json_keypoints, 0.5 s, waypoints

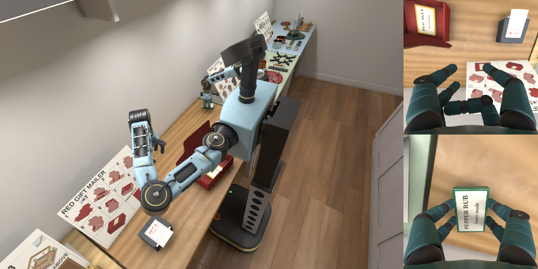R 510 -437 43, 0 0 -100, -38 92 0, 49, tips 19 -32 130, 19 33 131, -19 33 131, -19 -32 131. L 349 306 351, 0 0 -100, 0 100 0, 43, tips 19 28 132, 19 -31 131, -19 -28 131, -19 -27 85. Base. Camera -162 649 1059, 39 -56 -73, -86 -51 -7
{"right": {"points": [509.8, -436.9, 163.1, 523.4, -468.9, 43.1, 496.8, -405.2, 43.0], "thumb": [18.6, -32.0, 130.3], "index": [18.6, 33.2, 130.9], "middle": [-18.6, 33.0, 130.9], "ring": [-18.6, -32.3, 130.8]}, "left": {"points": [349.8, 306.4, 470.6, 349.5, 337.9, 350.6, 349.2, 274.7, 350.6], "thumb": [19.3, 28.1, 131.8], "index": [18.6, -31.3, 131.3], "middle": [-18.6, -28.3, 131.2], "ring": [-18.6, -27.4, 84.8]}, "base": [0.0, 0.0, 0.000]}

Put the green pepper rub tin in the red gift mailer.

{"right": {"points": [471.2, -289.3, 275.0, 477.8, -315.4, 155.0, 463.7, -263.1, 155.0], "thumb": [18.5, -5.2, 121.5], "index": [18.6, -9.3, 112.7], "middle": [-18.6, -9.5, 112.2], "ring": [-18.6, 9.6, 112.5]}, "left": {"points": [349.6, 306.6, 470.7, 349.2, 338.1, 350.7, 348.9, 274.8, 350.8], "index": [18.6, -31.6, 131.3], "middle": [-18.6, -28.1, 131.5], "ring": [-18.6, -27.6, 84.4]}}
